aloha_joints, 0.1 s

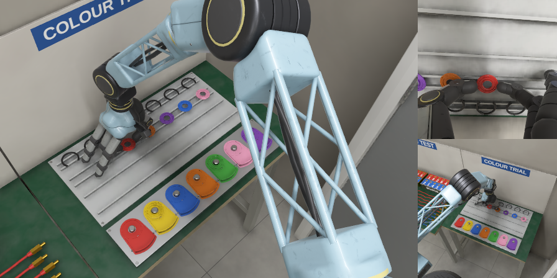R joints 22 64 27 84 -36 40 -79, 815 -59 4, 0 2 -100, -14 99 2, 36, tips 0 -31 158, 30 117 163, 0 29 160, -30 118 162. Torso joints 598. Camera 186 172 951, 44 -38 -81, -58 -81 6
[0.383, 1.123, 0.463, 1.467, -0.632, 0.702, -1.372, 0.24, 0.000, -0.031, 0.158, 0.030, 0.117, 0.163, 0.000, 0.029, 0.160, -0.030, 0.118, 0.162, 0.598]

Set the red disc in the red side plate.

[0.387, 1.106, 0.468, 1.477, -0.627, 0.710, -1.373, 0.14, 0.000, -0.029, 0.157, 0.030, 0.113, 0.167, 0.000, 0.026, 0.159, -0.030, 0.111, 0.168, 0.598]
